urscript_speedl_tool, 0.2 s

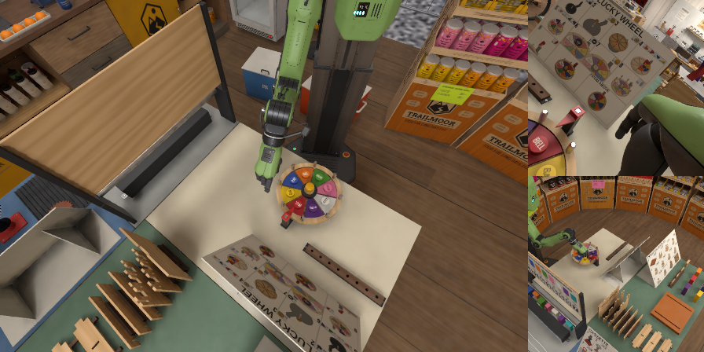R -17 684 341, 1 100 -1, -40 -1 -92, 39, tips 15 9 125, 15 84 126, 6 44 74, -10 40 66. Base. Camera 849, -6 89 46, 100 6 0

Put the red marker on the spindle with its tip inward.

speedl(in_tool([-0.006, -0.007, -0.005, 0.00, 0.00, 0.00]), a=5)
rq_move(150)
set_thumb([0.000, 0.000, 0.000])
set_index([0.000, 0.000, 0.000])
set_middle([0.000, 0.000, 0.000])
set_ring([0.000, 0.000, 0.000])
set_base([0.000, 0.000, 0.00])
